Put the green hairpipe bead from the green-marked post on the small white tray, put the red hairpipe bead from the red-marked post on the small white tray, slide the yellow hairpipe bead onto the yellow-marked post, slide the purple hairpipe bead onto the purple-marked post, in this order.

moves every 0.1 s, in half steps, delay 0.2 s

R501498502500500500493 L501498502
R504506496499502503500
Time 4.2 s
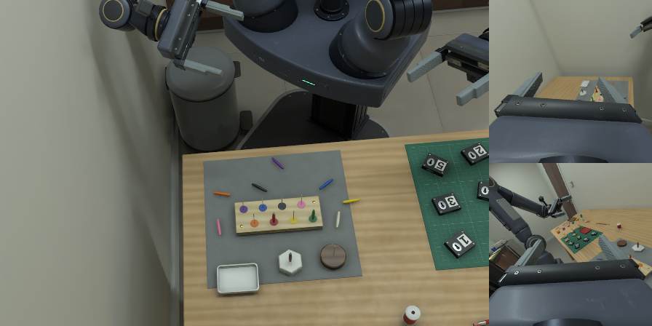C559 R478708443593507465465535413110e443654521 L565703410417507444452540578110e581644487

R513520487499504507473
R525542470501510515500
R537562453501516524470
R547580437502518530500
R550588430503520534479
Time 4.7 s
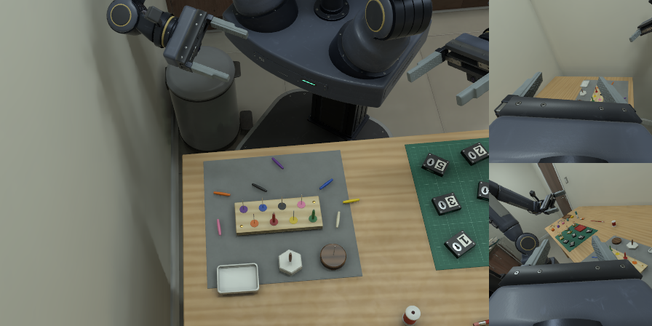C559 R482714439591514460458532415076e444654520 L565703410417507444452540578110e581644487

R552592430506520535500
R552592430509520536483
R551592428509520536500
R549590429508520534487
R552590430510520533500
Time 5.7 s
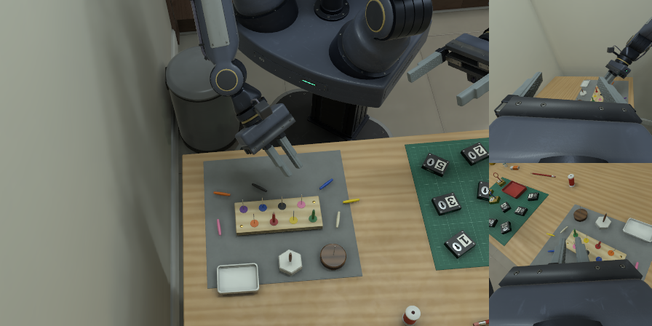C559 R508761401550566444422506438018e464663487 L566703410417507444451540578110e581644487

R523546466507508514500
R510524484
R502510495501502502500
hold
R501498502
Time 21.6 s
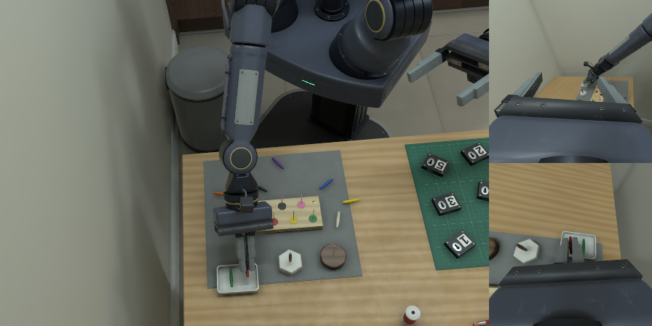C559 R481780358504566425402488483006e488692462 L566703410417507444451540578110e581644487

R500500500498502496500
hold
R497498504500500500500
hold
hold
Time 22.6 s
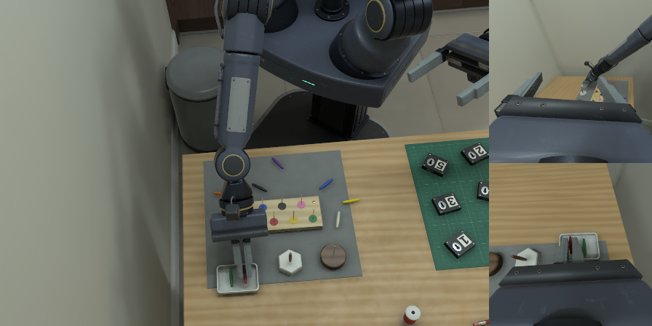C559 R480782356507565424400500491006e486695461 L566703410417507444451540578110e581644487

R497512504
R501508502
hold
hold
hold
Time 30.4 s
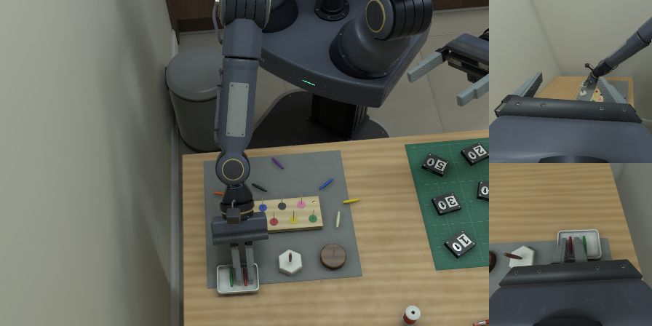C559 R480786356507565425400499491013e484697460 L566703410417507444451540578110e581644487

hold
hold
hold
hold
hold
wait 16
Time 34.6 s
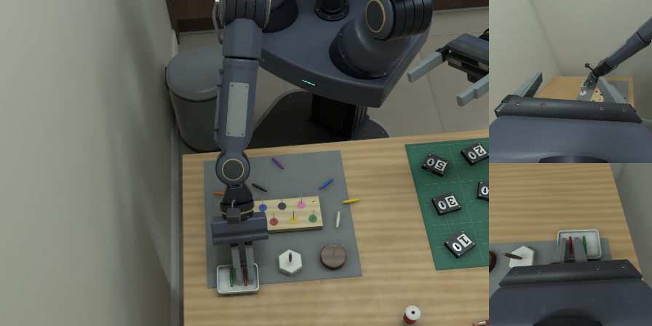C559 R480786356507565425400499491013e484697460 L566703410417507444451540578110e581644487

hold
hold
hold
hold
hold
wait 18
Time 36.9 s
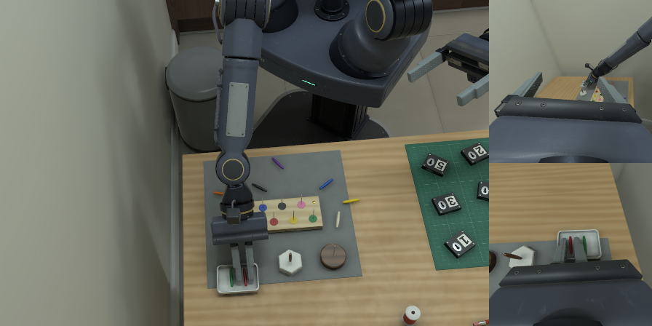C559 R480786356507565425400499491013e484697460 L566703410417507444451540578110e581644487

hold
hold
hold
hold
hold
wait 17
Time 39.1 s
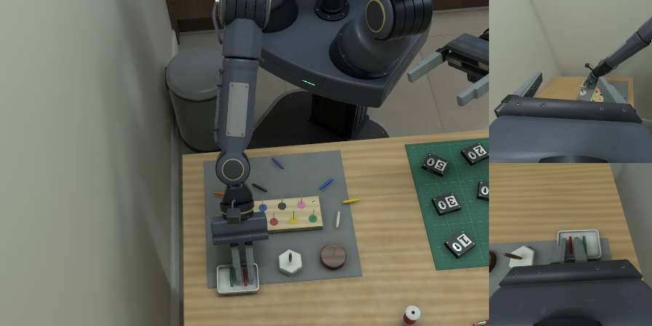C559 R480786356507565425400499491013e484697460 L566703410417507444451540578110e581644487

hold
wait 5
R500488504
R505472506502496499500
R521448516504484500500e526464516
R540432531505468502503e523450524
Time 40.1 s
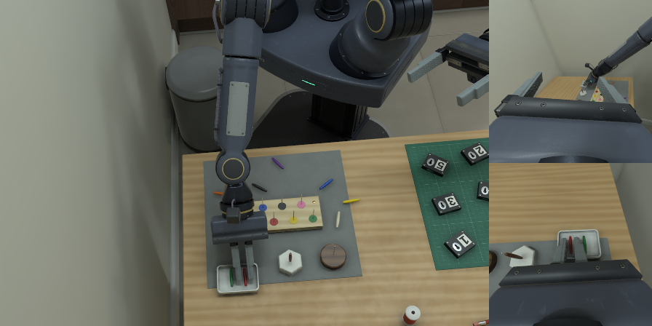C559 R480784356507566425400499491013e485697460 L566703410417507444451540578110e581644487

R561428550506450504500
R578438562509436505500
R590454569510426506500
R597472575512420510500
R602486579511416508500
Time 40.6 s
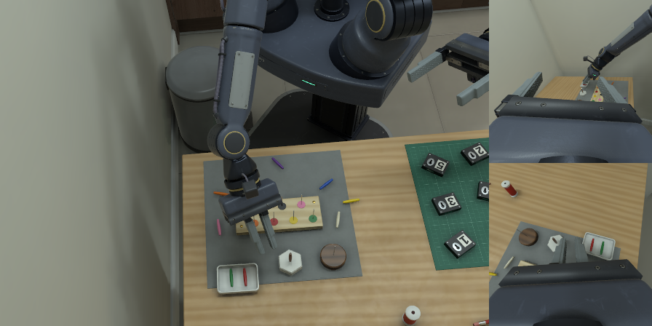C559 R494769367533571437412498453016e488684466 L566703410417507445451540578110e581644487

R604494580510414506500e515510495
R602506579505416502500e516522488
R596518577502418499500e515534481
R592536573502422499500e520548477
R585550567501428502500e530560474
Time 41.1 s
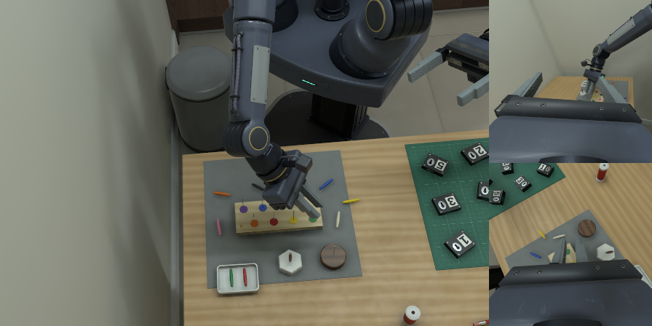C559 R521768386560577478467499406016e491683467 L566703410417507444451540578110e581644487

R572556556500440500500e531562478
R554550542500456500500
R530532525502474499500
R513516513
R503504505499498498500
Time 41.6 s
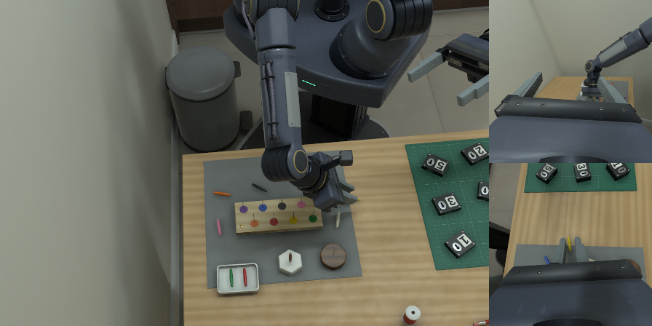C559 R539780400562578512519500402016e497696462 L566703410417507444451540578110e581644488

hold
hold
R499498503500500500500
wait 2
R499506503500500500496
R501514502
R501520502498498501500
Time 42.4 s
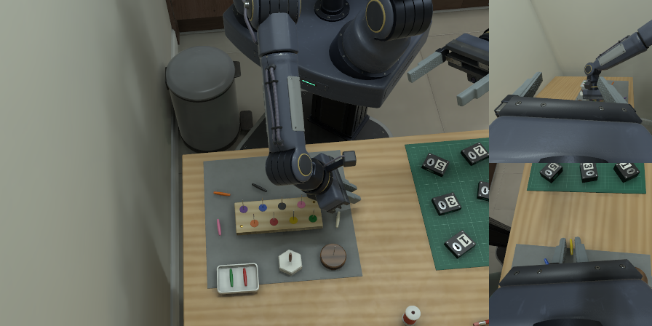C559 R540782401562577514522500402016e498699461 L566703410417507444451540578110e581644487

R501522502
R499516503
R499510503
R499504503
hold
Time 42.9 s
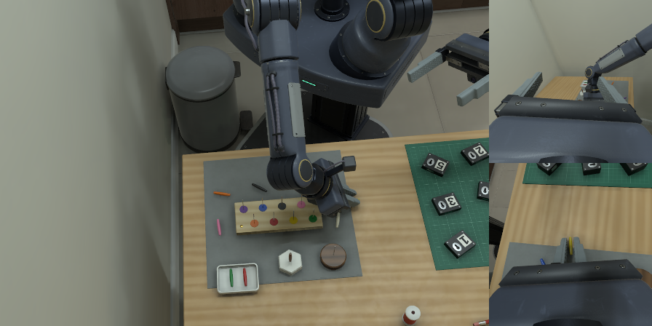C559 R540787401562577514523500403012e498702460 L566703410417507444451540578110e581644487

hold
R499498503500500500497
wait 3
R501498502500500500497
hold
hold
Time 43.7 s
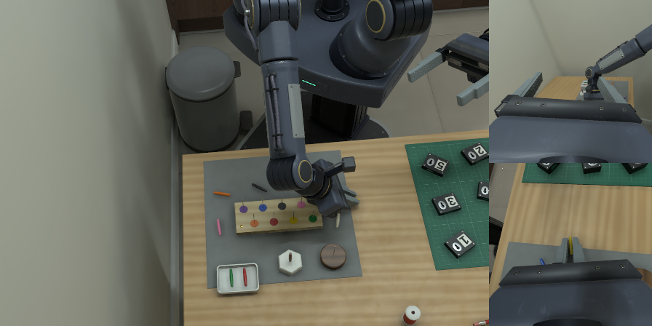C559 R540787401562577514523500403008e498702460 L566703410417507444451540578110e581644487

hold
R499498503500500500497
hold
hold
R496488502495498498506
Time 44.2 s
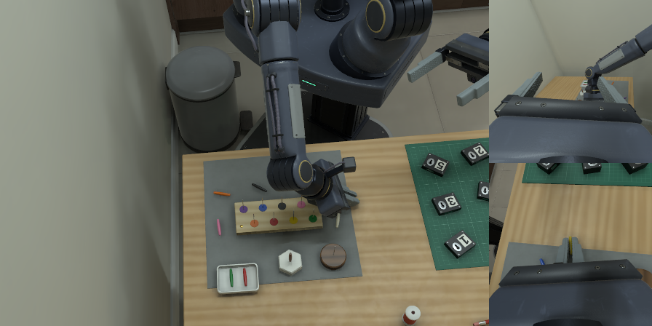C559 R540787401562577515523500403006e498702460 L566703410417507444451540578110e581644487

R494474501487494497500
R483448497471482496500
R471430492454470494500
R461420488438458493500
R454430489429452497500
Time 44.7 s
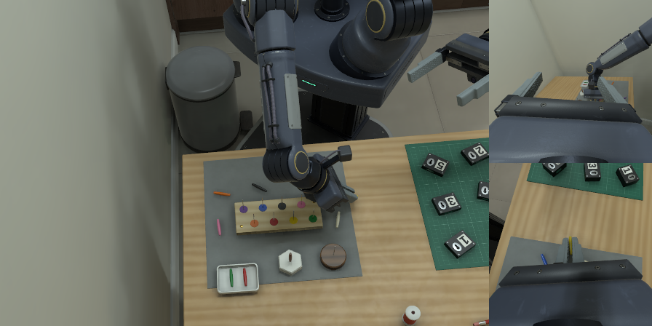C559 R538780400562578509531486406006e497697462 L566703410417507445451540578110e581644487

R454448487424450504500e462436532
R453472486422450510500e463450529
R454488487424450518500
R454496487424450522500
R453498486424450527500
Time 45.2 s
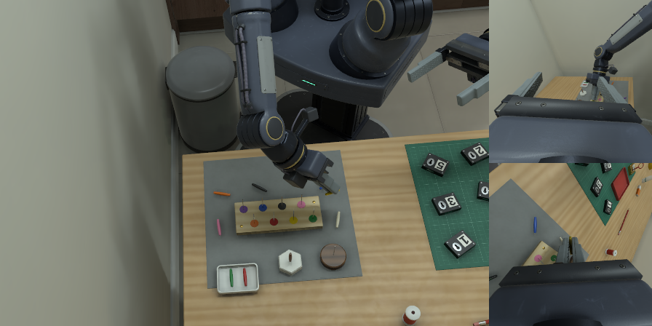C559 R526767396562577485564439454006e486679470 L566703410417507445452540578110e581644487

R453500486426450530500
R452498488429450537500
R454498487434452542500
R456500488438454546500
R458504487445460547500
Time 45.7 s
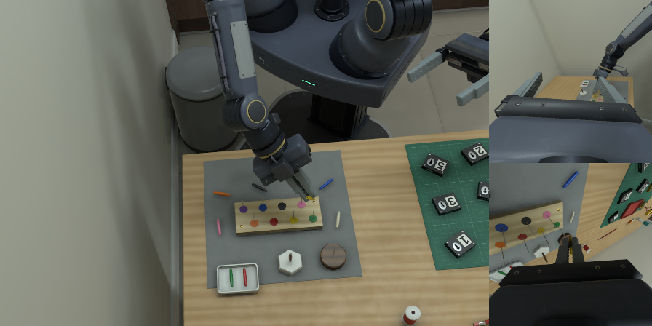C559 R514767392552575460585455526006e472673475 L566703410417507445452540578110e581644487

R469506491459470538500
R479508495475480526500
R489508501488490512500
R496506502
R499502503498500501500
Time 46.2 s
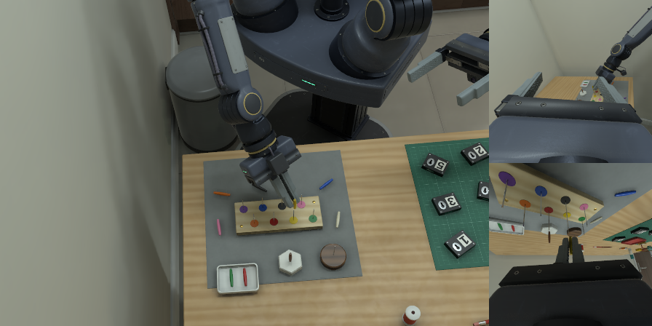C559 R505769389541573446580499560006e462674477 L566703410417507444451540578110e581644487

hold
hold
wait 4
R498500501
R498502501501500502500
R498504501
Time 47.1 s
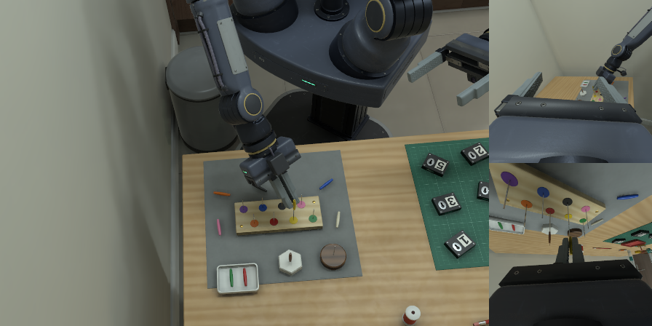C559 R505769389541573445580500560006e461674476 L566703410417507444451540578110e581644487

R499502503
R499502503
R499502503
R499502503
R499502503
